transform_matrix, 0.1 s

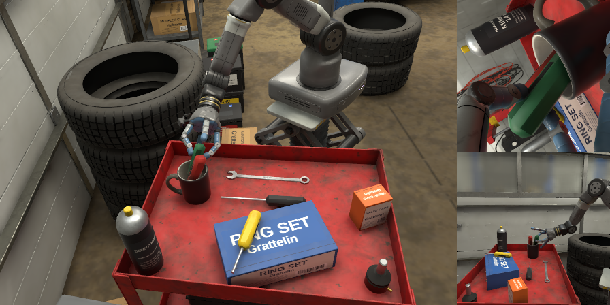R -1 -537 927, 45 -82 -36, 74 57 -36, 20, tips 0 -16 122, 83 0 118, 0 17 122, -85 0 117. Camera 566 -969 1545, -54 52 -66, 74 67 -8
matrix: -0.494 0.741 0.455 -0.001 0.104 0.570 -0.815 -0.537 -0.863 -0.356 -0.359 0.927; gripper: 0.020; thumb: 0.000 -0.016 0.122; index: 0.083 0.000 0.118; middle: 0.000 0.017 0.122; ring: -0.085 0.000 0.117

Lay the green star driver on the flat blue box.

matrix: -0.495 0.741 0.455 0.000 0.104 0.570 -0.815 -0.534 -0.863 -0.356 -0.359 0.933; gripper: 0.005; thumb: 0.000 0.004 0.109; index: 0.082 0.000 0.119; middle: 0.000 -0.013 0.101; ring: -0.082 0.000 0.119
